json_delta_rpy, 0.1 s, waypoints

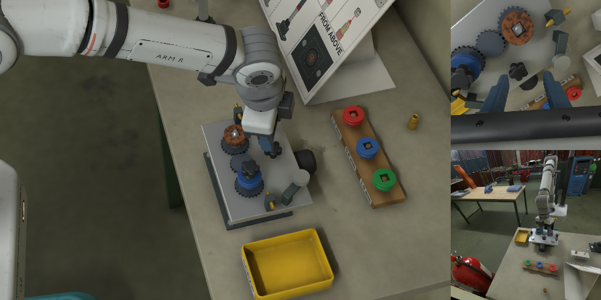R 633 77 128, 17 15 -97, 35 91 21, 47. Camera 457 -642 1072, 8 59 -81, 99 -14 0

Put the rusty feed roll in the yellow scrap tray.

{"arm": {"position": {"x": -3.6, "y": 2.3, "z": 2.1}, "rotation": {"roll": 4.1, "pitch": 0.1, "yaw": -11.1}}}
